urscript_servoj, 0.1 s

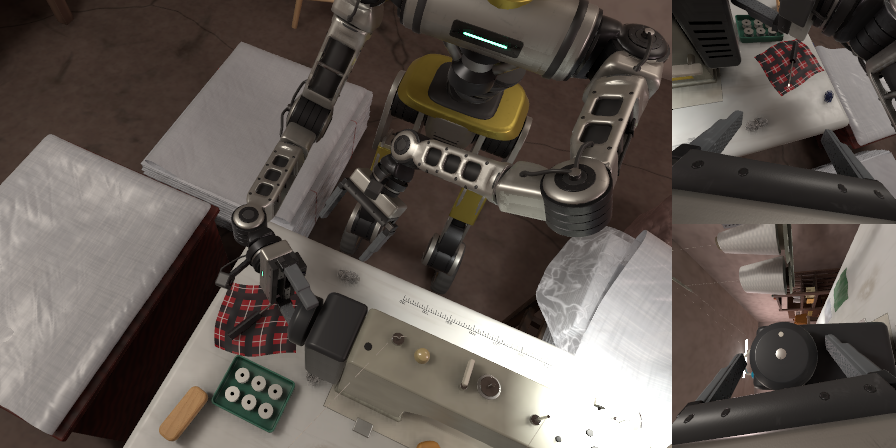R joints 26 11 -9 73 106 -50 -4, 601 -86 184, 57 82 11, 19 0 -98, 110. L joints 91 -1 -119 110 -147 69 -72, 392 -103 101, 62 -29 -73, -43 -90 0, 110. Torso joints 402. Camera 802 13 926, -45 -15 -88, -41 91 5
servoj([0.4537, 0.1950, -0.1525, 1.2818, 1.8418, -0.8686, -0.0723]) # right
rq_move(0) # right
servoj([1.5812, -0.0204, -2.0762, 1.9225, -2.5691, 1.2118, -1.2512]) # left
rq_move(1) # left
set_torso([0.402])

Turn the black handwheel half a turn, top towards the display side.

servoj([0.4814, 0.2869, -0.2573, 1.3616, 1.7197, -0.7966, 0.3286]) # right
rq_move(0) # left
